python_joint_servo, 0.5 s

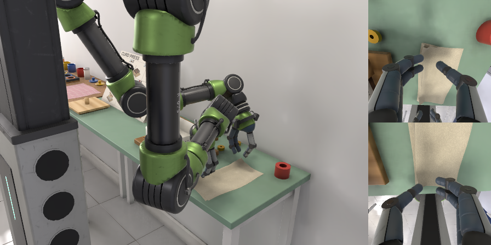R joints -24 -9 113 37 -87 115, 373 -19 64, 0 0 -100, 3 -100 0, 25, tips 0 -22 145, 12 20 147, -12 20 147. L joints -19 22 75 38 -84 107, 573 -16 64, 1 0 -100, -3 -100 0, 24, tips 0 22 146, 12 -20 147, -12 -20 147. Torso joints 657. Base. Camera -292 -703 631, 60 70 -39, 76 -65 1
right.servo_j([-0.418, -0.156, 1.967, 0.641, -1.513, 2.013])
right.gripper.move(0.025)
right.move_thumb(0.000, -0.022, 0.145)
right.move_index(0.012, 0.020, 0.147)
right.move_middle(-0.012, 0.020, 0.147)
left.servo_j([-0.326, 0.381, 1.308, 0.664, -1.465, 1.873])
left.gripper.move(0.024)
left.move_thumb(0.000, 0.022, 0.146)
left.move_index(0.012, -0.020, 0.147)
left.move_middle(-0.012, -0.020, 0.147)
torso.move(0.657)
base.move(0.000, 0.000, 0.000)

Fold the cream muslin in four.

right.servo_j([-0.119, -0.162, 2.053, 0.581, -1.976, 0.931])
right.gripper.move(0.037)
right.move_thumb(0.000, -0.027, 0.146)
right.move_index(0.012, 0.026, 0.147)
right.move_middle(-0.012, 0.026, 0.147)
left.servo_j([-0.345, 0.567, 1.102, 0.672, -1.901, 1.301])
left.gripper.move(0.036)
left.move_thumb(0.000, 0.028, 0.146)
left.move_index(0.012, -0.026, 0.147)
left.move_middle(-0.012, -0.026, 0.147)
